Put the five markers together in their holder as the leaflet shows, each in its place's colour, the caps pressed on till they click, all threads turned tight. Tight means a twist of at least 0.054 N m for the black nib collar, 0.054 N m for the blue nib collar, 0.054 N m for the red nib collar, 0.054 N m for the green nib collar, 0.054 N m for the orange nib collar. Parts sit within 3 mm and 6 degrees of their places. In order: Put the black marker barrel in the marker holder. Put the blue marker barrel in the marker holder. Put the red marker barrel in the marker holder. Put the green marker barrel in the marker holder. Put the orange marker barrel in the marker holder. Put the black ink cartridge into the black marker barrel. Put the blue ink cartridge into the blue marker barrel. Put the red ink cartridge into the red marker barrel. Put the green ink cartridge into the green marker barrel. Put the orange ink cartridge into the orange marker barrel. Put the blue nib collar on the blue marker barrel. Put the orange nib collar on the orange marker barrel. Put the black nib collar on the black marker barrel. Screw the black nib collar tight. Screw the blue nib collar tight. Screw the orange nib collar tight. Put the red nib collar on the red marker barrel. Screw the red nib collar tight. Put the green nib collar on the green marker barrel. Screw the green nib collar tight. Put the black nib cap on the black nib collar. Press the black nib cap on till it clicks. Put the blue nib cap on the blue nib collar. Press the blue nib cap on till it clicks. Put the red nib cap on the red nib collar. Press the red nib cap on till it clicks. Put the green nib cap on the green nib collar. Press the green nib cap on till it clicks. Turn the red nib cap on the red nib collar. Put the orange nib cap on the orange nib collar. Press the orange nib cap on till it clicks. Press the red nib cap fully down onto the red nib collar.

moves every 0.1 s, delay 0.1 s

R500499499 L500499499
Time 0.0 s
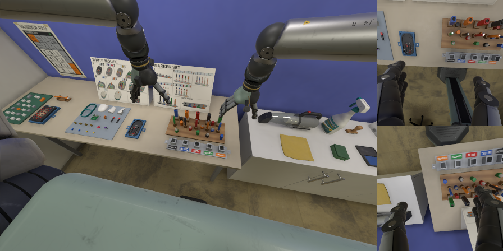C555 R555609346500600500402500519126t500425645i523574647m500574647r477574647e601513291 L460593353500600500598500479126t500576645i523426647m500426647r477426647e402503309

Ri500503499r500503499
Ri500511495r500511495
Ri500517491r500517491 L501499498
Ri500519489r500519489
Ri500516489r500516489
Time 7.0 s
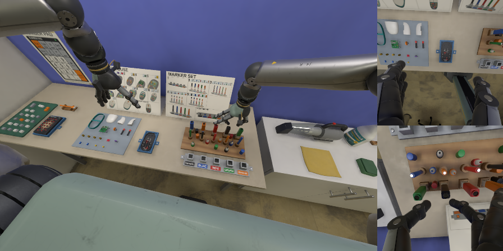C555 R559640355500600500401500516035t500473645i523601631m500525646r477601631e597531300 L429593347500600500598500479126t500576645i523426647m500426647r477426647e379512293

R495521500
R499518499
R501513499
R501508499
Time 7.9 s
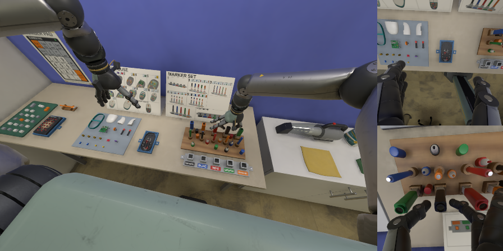C555 R557651355500600501401500515034t500473645i523601631m500525646r477601631e595539303 L429593347500600500598500479126t500576645i523426647m500426647r477426647e379512293

Rt500505500m500496500
Rt500505500m500496500
Rt500505500m500496500
Rt500505500m500496500
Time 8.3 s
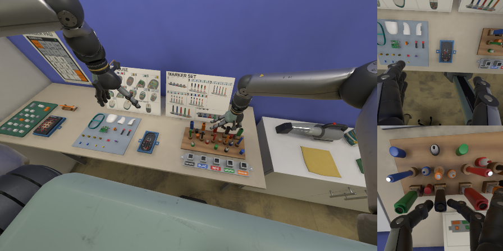C555 R557651355500600501401500515023t500479645i523600631m500520646r477600631e595539303 L429593347500600500598500479126t500576645i523426647m500426647r477426647e379512293

Rt500505500m500496500
Rt500501499i500502498m500498499r500502498
Rt500504498i500500499m500491497r500500499
Rt500508496i500497502m500485494r500497502
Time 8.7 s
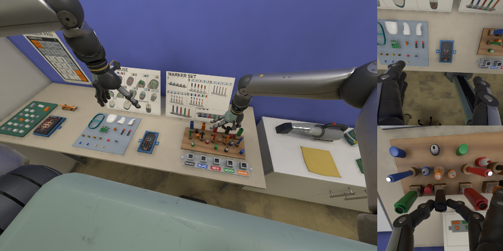C555 R557651355500600501401500515019t500482645i523600632m500519646r477600632e595539303 L429593347500600500598500479126t500576645i523426647m500426647r477426647e379512293

Rt500510496i500495504m500485494r500495504
Ri500495504m500485494r500495504
Ri500496503r500496503
hold
Ri500498501r500498501
hold
R501498498
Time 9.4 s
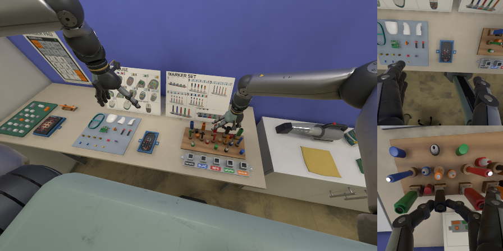C555 R557651355500600501401500515017t500482644i523590639m500517646r477590639e595539303 L429593347500600500598500479126t500576645i523426647m500426647r477426647e379512293

R501492498i500496502r500496502
R500483499499500500500i500495503r500495503
R499472497i500494503r500494503
R495463494
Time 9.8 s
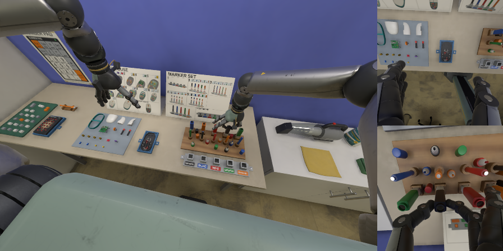C555 R557648355500600500401500515017t500482644i523586641m500517646r477586641e595537302 L429593347500600500598500479126t500576645i523426647m500426647r477426647e379512293

R487459487i500496502r500496502
R478458480i500496502r500496502
R471461475
R468468472
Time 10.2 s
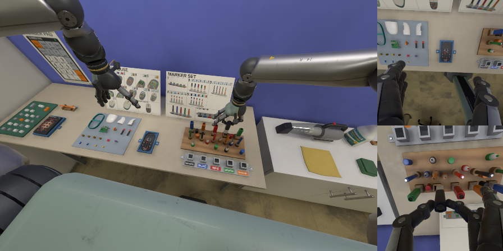C555 R551631350500600500401500515017t500482644i523581644m500517646r477581644e597527299 L429593347500600500598500479126t500576645i523426647m500426647r477426647e379512293

R464475470e491484499
R461482469e485488503
R457491469e480494507
R456501470500501500500i500498500r500498500e476500510
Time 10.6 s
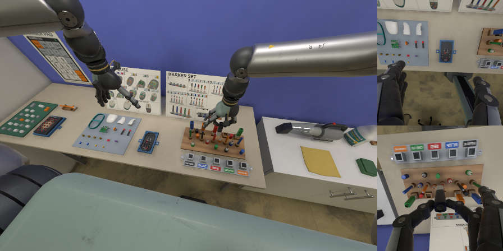C555 R536620338500600500401500515017t500482644i523579645m500517646r477579645e593520299 L429593347500600500598500479126t500576645i523426647m500426647r477426647e379512293

R457511472
R458520473
R460527476
R464531480
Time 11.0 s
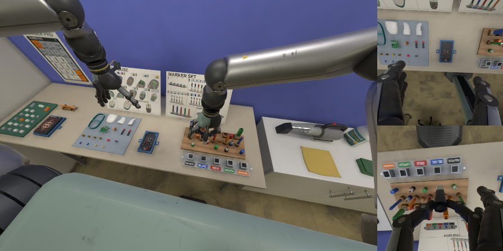C555 R517625326501600500401501516017t500482644i523577645m500517646r477577645e582523304 L429593347500600500598500479126t500576645i523426647m500426647r477426647e380512293

R471530484
R479526487
R488518492
R496511496
